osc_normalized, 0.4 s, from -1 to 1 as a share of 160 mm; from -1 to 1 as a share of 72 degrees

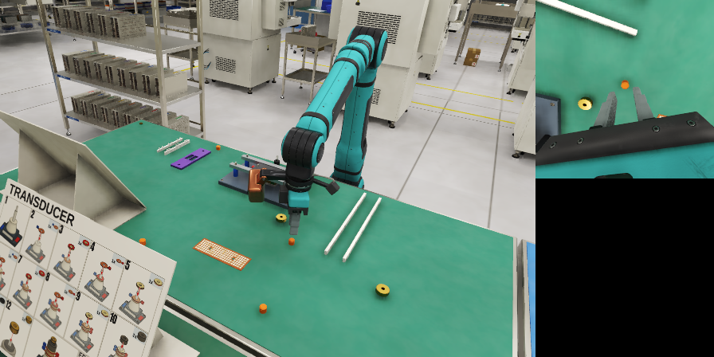R 656 -176 860, 0 0 -100, 99 16 0, 30. Camera 1453 -149 1460, -86 -11 -50, -16 99 6

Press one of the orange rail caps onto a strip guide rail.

[-0.001, -0.002, -0.113, 0.000, 0.000, 0.000, 0.46]
